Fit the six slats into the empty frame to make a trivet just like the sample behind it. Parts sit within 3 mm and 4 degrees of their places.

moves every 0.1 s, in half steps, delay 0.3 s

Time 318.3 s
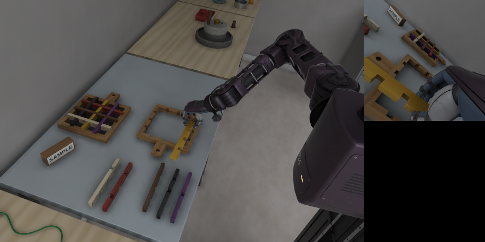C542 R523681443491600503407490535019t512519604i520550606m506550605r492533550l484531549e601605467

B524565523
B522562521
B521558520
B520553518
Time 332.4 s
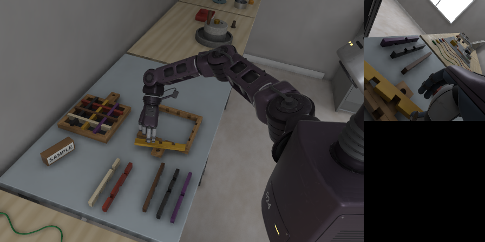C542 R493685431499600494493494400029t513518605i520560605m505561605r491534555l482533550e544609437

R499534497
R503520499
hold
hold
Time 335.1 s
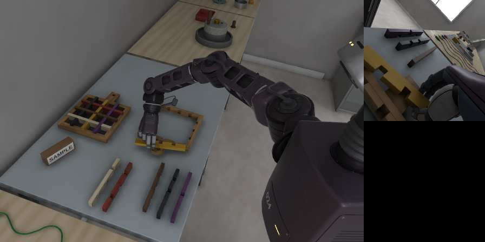C542 R493694431499600494492494400019t513524604i520555605m505555605r492534552l483533547e540613434

Rl501499502
Rl501499502
hold
Rl501499502
Ri500494499
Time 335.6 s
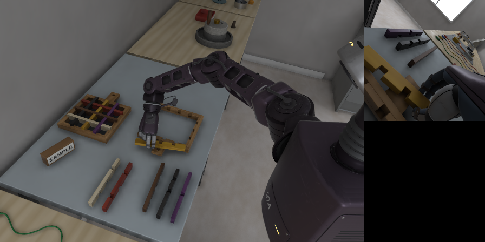C542 R493694431499600494492494400019t513524604i520556605m505555605r492534550l483532547e540613434

hold
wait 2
R501494498
R501488498
R501478498l500499502
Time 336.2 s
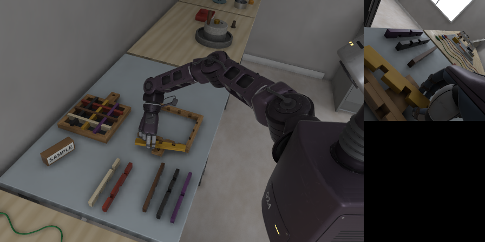C542 R493694431499600494492494400019t513524604i520556605m505556605r492534550l483530549e540613434

R501468498
R502462496
R502462496
R501476498l501500500
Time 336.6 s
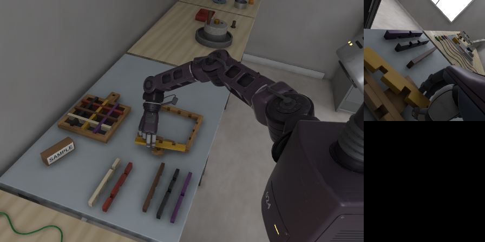C542 R493692432499600494492494400019t513525604i520556605m505556605r492534550l483530549e541612435

hold
hold
hold
R492490512514502498500
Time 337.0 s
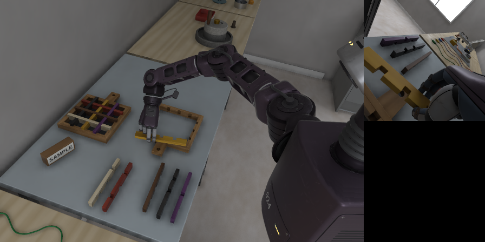C542 R493685431499600494492494400019t513525604i520556605m505556605r492534549l483529551e544608437

R484484532531504495500
R479488550548508492500
R480496561558510490500
R488500563565510489500
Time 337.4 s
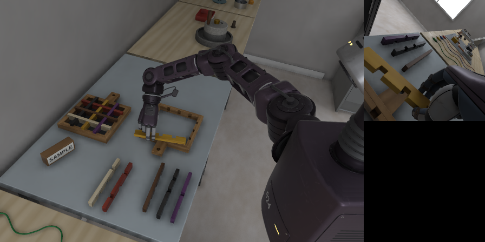C542 R492684434500600501492501400019t513525604i520556605m505556605r492534549l483529551e544608437

R499502562566510487500e488482497
R511502561569512486500e488486497
R522502557567512485500
R535504552567510485500
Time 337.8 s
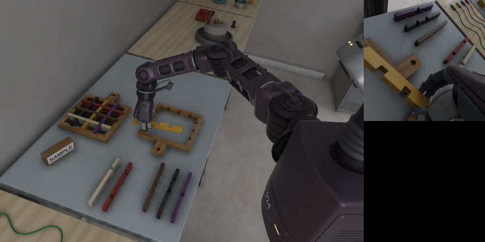C542 R489684446508593535487536408019t513525604i520557605m505556605r492534549l483529551e543605437

R547506549568510484500
R554506544563510484500
R556510536553508486500
R542524522536506490500
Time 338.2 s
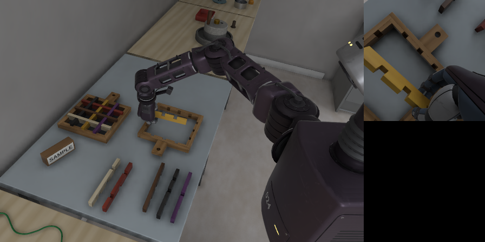C542 R495684461523561576487579440019t513525604i520557605m505556605r492534549l483529551e541604436

R523534509519502493500
R508524502
R503510499
hold
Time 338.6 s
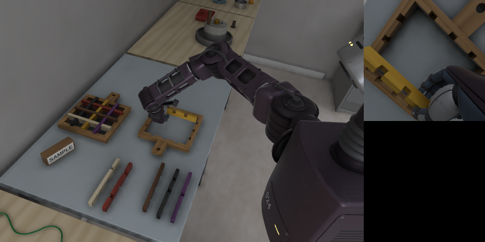C542 R505687468531531590492595470019t513525604i520557605m505556605r492534549l483529551e540606435

R502498496
hold
hold
R502508496505498498500
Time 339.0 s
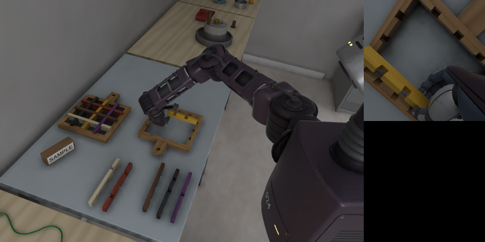C542 R505689469531529590494596471019t513525604i520557605m505556605r492534549l483529551e538608434

R502516496510496498500
R502518496
R502512496503500499500
R501506498
R501504498
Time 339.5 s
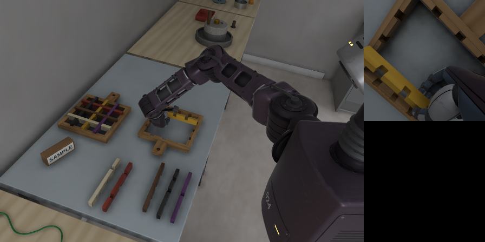C542 R505691468530526592495596474019t513525604i520557605m505556605r492534549l483529551e536609434

hold
hold
Rt500499500i500505500m500505500
R501500498t500499500m500504499
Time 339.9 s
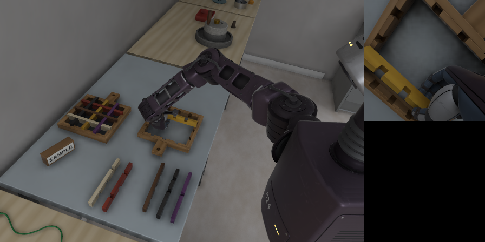C542 R505693468531525592495597475019t513525604i520557605m505556605r492534549l483529551e535610433

Rt500501500m501504499
Ri501504500m501504499
Rt500502500i501502500
Rm501505500
Ri500499500m501506501
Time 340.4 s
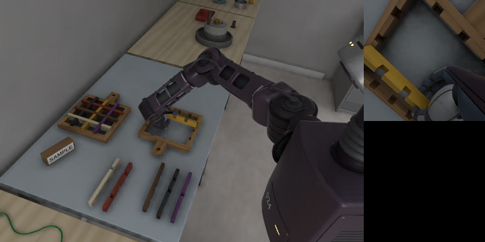C542 R505692469531525592495597475023t513523604i520561605m505557604r492534549l483529551e535610433

hold
hold
Rt498487500m499507501
Rt498485500
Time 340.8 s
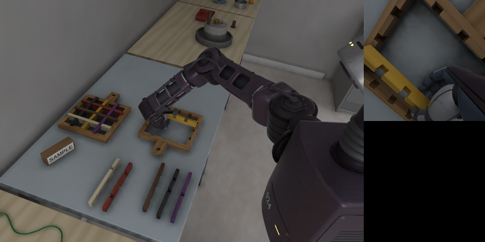C542 R505692469531525592495597475024t513523605i521563606m505557604r492534549l483529551e535610433

Rt498484500
Rt499493500
Rt500500499
Rt501503500m500506500
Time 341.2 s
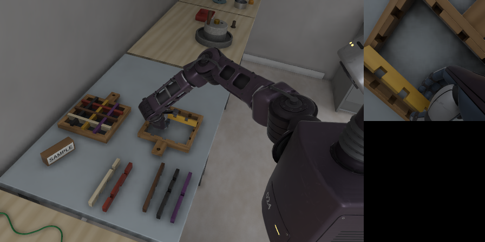C542 R505692469531525592495597475033t512514605i521562605m505558605r492534549l483529551e535610433

Rm501506500
hold
Rt500501500m502506500
Rm502506501
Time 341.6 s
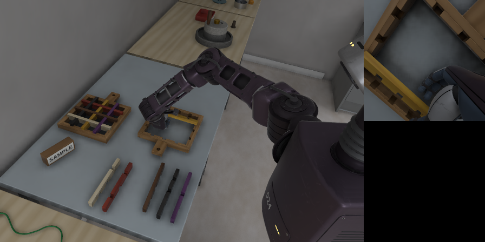C542 R505692469531525592495597475038t511509604i521562605m505558605r492534549l483529551e535610433

Rm502507501
Rm501508502
Rt501506500i499499500m499503501r500500506l499504500
R500496491
R498486486t501506500i499499500
R497474483t501504499i499497499m500499499l500501499
R496464480t500502500i500499500m500500499
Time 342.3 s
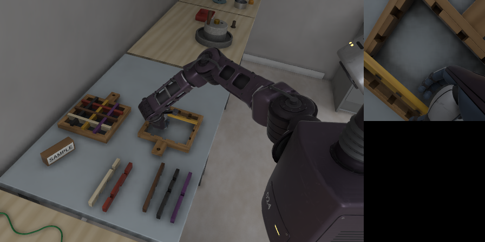C542 R505692469531525592495597475036t512511605i521562605m506558605r492534549l483529551e535610433

R492454474495498502500m500501500
R491450463482498505500i500501500
R485460435464496510500e528470516
R478474407447494513500l500500501
